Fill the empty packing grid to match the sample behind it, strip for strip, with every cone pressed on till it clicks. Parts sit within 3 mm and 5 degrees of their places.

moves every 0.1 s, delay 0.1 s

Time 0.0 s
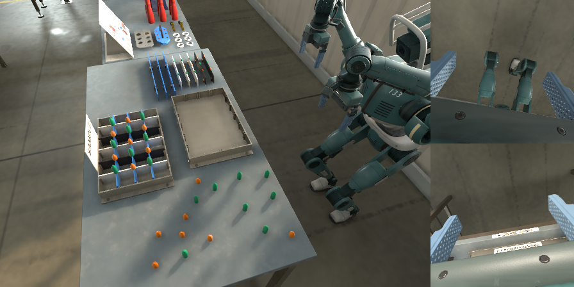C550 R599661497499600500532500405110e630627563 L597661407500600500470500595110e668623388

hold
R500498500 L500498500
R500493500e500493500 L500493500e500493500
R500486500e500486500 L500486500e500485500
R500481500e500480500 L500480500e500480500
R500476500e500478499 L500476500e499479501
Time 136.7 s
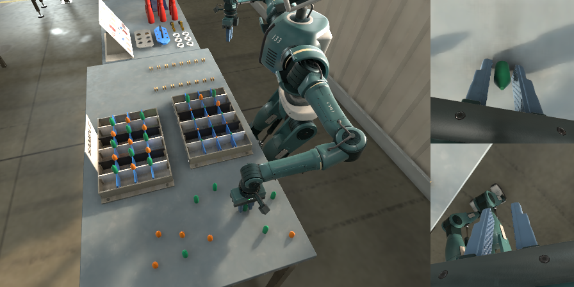C550 R517689592500600500532500595024e574649640 L528729358500600500404500472022e599654373

hold
hold
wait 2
L500487500
L499472501
L498460507
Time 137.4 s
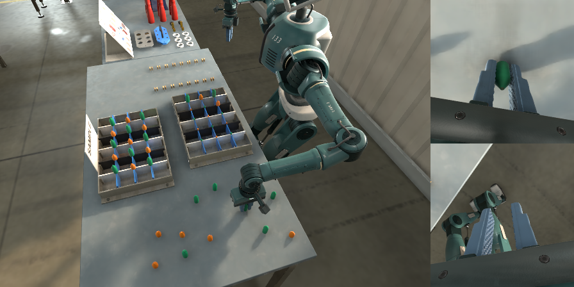C550 R517689592500600500532500595024e574649640 L528727358500600500404500472017e599654373

L496457516e503502501
L490469531e496501499
L485485545e487496496
L483495552e483493495
L483499554e477494495
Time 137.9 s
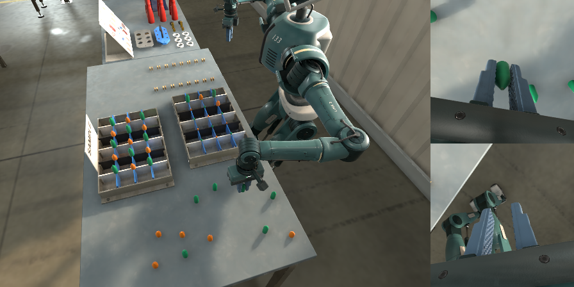C550 R517689592500600500532500595024e574649640 L523710370500600499404499472017e599654373

L482499554501501500500
L482500554
L483500553
L483499553
L483499554
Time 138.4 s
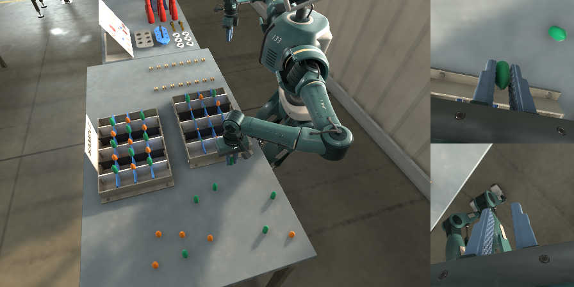C550 R517689592500600500532500595024e574649640 L513709401500600499404500472017e579646370

L482499554
L482499553e446482510
L482499553e444480515
L482499553
L483500553
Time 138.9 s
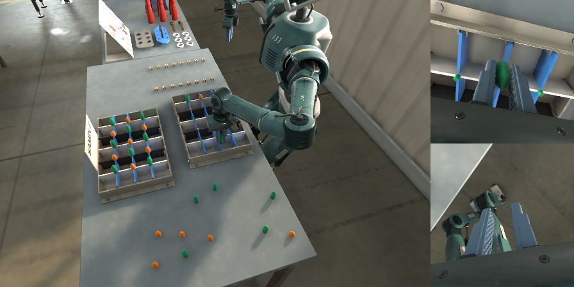C550 R517689592500600500532500595024e574649640 L505709427500600500404500472017e555639374

L483499553
L482499553e450491535
L482499554e453491539
L482499553e457493543
L483499553
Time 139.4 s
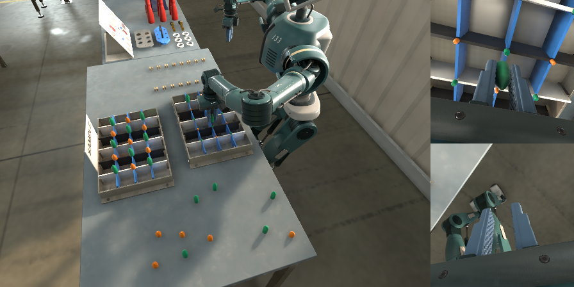C550 R517689592500600500532500595024e574649640 L495709456500600500404500472017e527633391

L484499551
L487499542
L490500530
L494503515
L498506505
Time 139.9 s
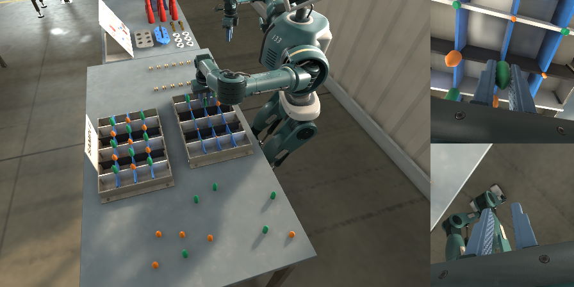C550 R517689592500600500532500595024e574649640 L487709480500600500404500472017e511633411

L500505500
hold
hold
L500502499
L500505498
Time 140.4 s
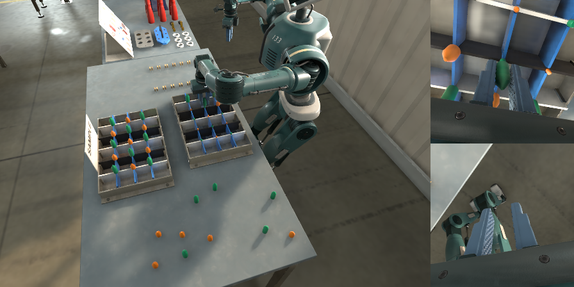C550 R517689592500600500532500595024e574649640 L487710481500600500404500472017e510634413

L500507499
L499508500
hold
L500502500
hold
